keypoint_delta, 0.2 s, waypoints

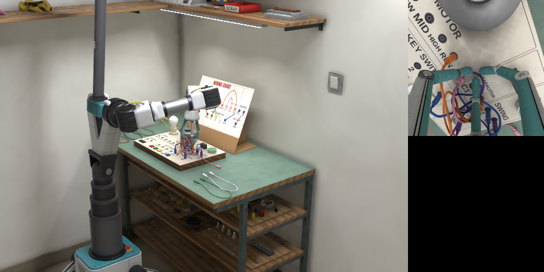R -79 1063 2794, -8 100 -6, 93 5 -37, 14, tips 0 -13 200, 11 7 199, -11 7 199. Base. Camera 1935, 0 34 94, 100 0 0

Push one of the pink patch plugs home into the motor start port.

R498506500500500500500500500t500502500i499499500m501499500 B500500500
